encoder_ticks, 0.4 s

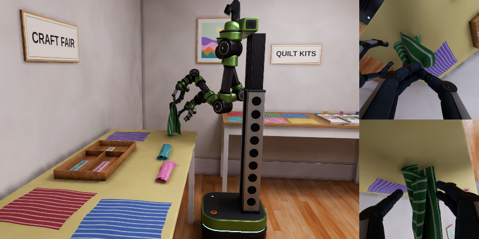R joints -32 -30 126 -37 -50 -78, 402 -50 926, 47 53 -71, -75 66 0, 66, tips 0 -42 146, 12 41 147, -12 41 147. L joints -46 1 129 -57 -99 -117, 445 28 1065, 37 1 -93, 72 62 30, 0, tips 0 4 145, 12 -6 147, -12 -5 146. Torso joints 689. Base. Camera 250 2167 1326, 8 -98 -18, -100 -8 1
1689,1711,3477,1630,1480,1164,66,0,-42,146,12,41,147,-12,41,147,1525,2062,3521,1405,916,721,0,0,4,145,12,-6,147,-12,-5,146,689,0,0,2048

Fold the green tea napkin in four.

1665,1740,3444,1606,1461,1208,52,0,-35,146,12,34,147,-12,34,147,1525,2062,3521,1405,916,721,1,0,-12,137,12,8,140,-12,7,141,689,0,0,2048
